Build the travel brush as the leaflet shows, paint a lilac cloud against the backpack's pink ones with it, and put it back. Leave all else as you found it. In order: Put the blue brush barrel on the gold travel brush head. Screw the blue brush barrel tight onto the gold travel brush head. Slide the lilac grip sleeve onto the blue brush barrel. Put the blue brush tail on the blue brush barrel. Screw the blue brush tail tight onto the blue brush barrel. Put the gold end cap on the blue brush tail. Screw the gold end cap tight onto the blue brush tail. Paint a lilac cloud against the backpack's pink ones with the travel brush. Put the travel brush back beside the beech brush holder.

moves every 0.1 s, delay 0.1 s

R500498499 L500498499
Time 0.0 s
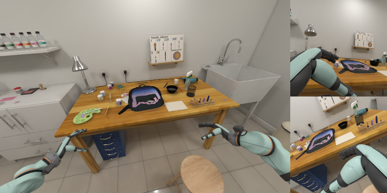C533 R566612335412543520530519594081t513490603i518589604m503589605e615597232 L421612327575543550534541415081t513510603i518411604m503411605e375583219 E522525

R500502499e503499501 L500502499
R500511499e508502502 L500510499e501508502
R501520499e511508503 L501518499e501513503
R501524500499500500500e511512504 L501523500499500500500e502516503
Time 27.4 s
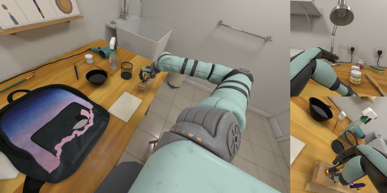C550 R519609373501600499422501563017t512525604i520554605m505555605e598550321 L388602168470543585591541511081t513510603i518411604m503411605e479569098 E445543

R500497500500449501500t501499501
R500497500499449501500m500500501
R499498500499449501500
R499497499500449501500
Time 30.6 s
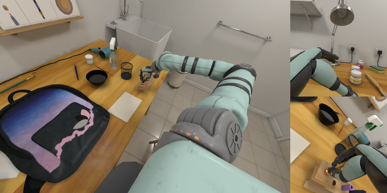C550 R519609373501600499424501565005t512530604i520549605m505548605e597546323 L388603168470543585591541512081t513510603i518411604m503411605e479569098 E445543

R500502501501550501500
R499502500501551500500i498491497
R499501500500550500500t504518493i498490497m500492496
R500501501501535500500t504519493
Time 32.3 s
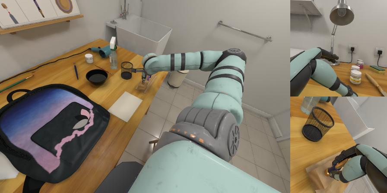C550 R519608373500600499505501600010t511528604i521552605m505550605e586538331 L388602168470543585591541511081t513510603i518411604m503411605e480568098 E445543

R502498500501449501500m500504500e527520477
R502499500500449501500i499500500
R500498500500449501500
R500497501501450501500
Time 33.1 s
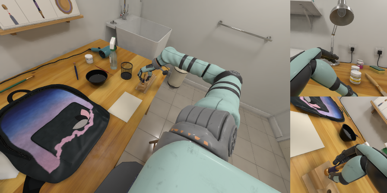C550 R519609373501600500400501498019t512524604i520555605m505555605e594555324 L388602168470543585591541511081t513510603i518411604m503411605e479569098 E445543

R499497500500449501500
R500497499500449500500
R501497499500454500500
R501496500500473500500
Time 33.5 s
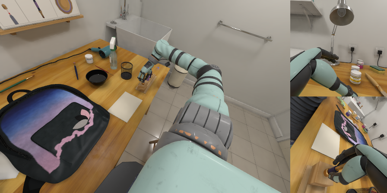C550 R519609373500600500424500435019t512524604i520555605m505555605e580558335 L388602168470543585591541511081t513510603i518411604m503411605e479569098 E445543

R501497500500491499500
hold
hold
R500498499t500503500i500497500m500497500
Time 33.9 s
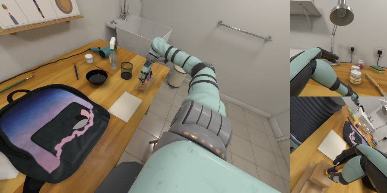C550 R519608373500600500441500419019t512524604i520555605m505555605e575559338 L388602168470543585591541511081t513510603i518411604m503411605e480568098 E445543

Rt500505500i500495500m500496500
Ri500495500m500496500
Rt500505500i500495500m500496500
Rt500504500m500496500
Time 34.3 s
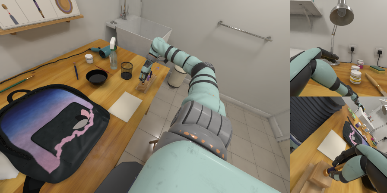C550 R519608373500600500441500419011t512528605i520550606m505552605e575558338 L388602168470543585591541511081t513510603i518411604m503411605e480568098 E445543

Rt500501499i500499499m501500500
Rt501509497i499495498m500498499
Rt502516494i498492497m500495497
Rt502519492i498490496m499492496
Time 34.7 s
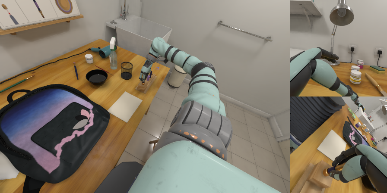C550 R519608373500600500441500419008t512529604i520549605m505550605e575558338 L388602168470543585591541511081t513510603i518411604m503411605e480568098 E445543

hold
R500499499t503518493i498489496m500491496
R500500499t502513495i498491497m500493497
R501501499500505500500
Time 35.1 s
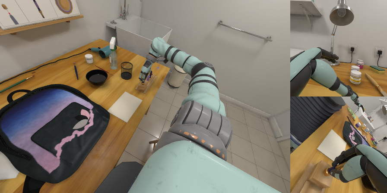C550 R519608373500600500441500419006t512531604i520549605m505549604e575559338 L388602168470543585591541511081t513510603i518411604m503411605e480568098 E445543

R501501499500524500500t502515494
R501501499500542500500t503518493i498490496m500492497
R501502499500549500500t503520492i498489496m500491496
R501502500500551500500t504521491i498488495
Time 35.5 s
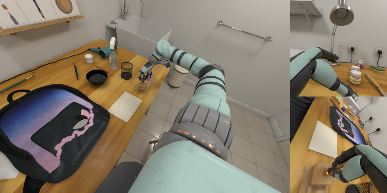C550 R519609373501600500413501452006t512530604i519548605m505549604e582557334 L388603168470543585591541511081t513510603i518411604m503411605e479569098 E445543

R501502500500551501500
R501502500501551500500
R502502500501549500500e516476485
R501502499500547501500
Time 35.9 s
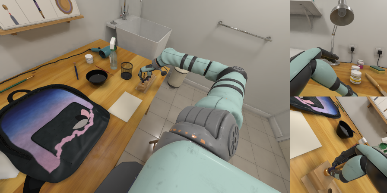C550 R519609374501600500404501527006t512530604i520548605m506549604e594551325 L388603168470543585591541512081t513510603i518411604m503411605e479569098 E445543

R500502498500546501500e505489495
R500502498500545500500
R500502500500548500500
R500502500501550500500
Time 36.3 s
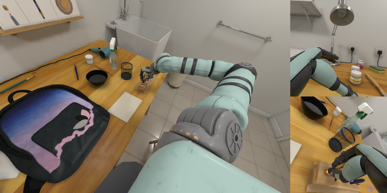C550 R518609373500600499444501583005t512531604i520548605m506549604e596545323 L388603168470543585591541512081t513510603i518411604m503411605e479569098 E445543

R500502500501551500500
R500502500500550500500
R501501501501535500500
R501501501501515499500
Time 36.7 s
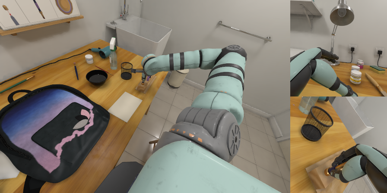C550 R518609373499600500507501600005t512531604i520548605m506549604e584536332 L388603168470543585591541512081t513510603i518411604m503411605e479569098 E445543

hold
R502501500500501500500
hold
Rt505520492i498490496m499492496
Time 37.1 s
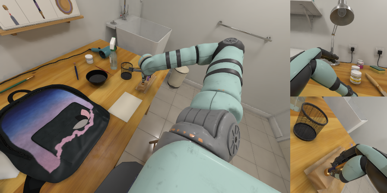C550 R518609373500600501521499598005t512531604i520548605m506549604e579532334 L388603168470543585591541512081t513510603i518411604m503411605e479569098 E445543

Rt502509497i499496498m499496498
Rt500499500i500501500m501500500
R502500500m501501500
R502499500499499500500t500498500i500502500m501502500
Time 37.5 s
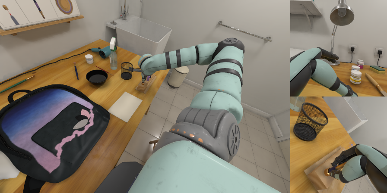C550 R519609373500600501521499598007t512529604i520549605m506549604e579532334 L388603168470543585591541512081t513510603i518411604m503411605e479569098 E445543

R501498500499485500500t500498500i500502500m500504501
R500498500500464500500t500497500i500503500m500505501
R501498499500452500500i500503500m500506501e542537474
R502498499500449501500m500506501
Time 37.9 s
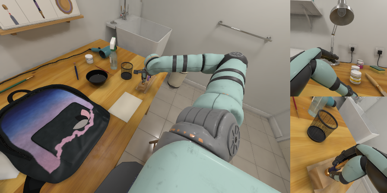C550 R519609373500600499485501599013t511526604i520552605m506552604e588540329 L388603168470543585591541511081t513510603i518411604m503411605e480568098 E445543

R501498500500450501500t501498500i500502500m500502500
R501498500501451501500
R501498500501452501500i500501500m500500501
R501498501500452501500
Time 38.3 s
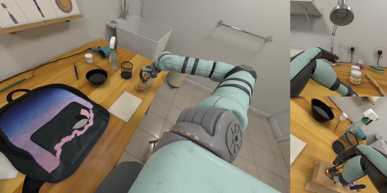C550 R519608373501600500421501561018t512524604i520554605m506555604e598547321 L388602168470543585591541511081t513510603i518411604m503411605e480568098 E445543

R500497501500451501500
R499497500499450501500i500501500
R499498499499449501500t500499501
R499497499499449501500
